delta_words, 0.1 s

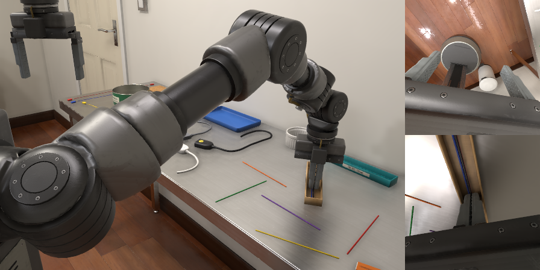R 281 465 772, 0 100 0, 96 0 -29, 2. L -317 176 739, 0 100 0, 99 0 -11, 110. Camera 484, 0 40 92, 100 0 0

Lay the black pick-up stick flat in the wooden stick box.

R right 0 open 15 L right 0
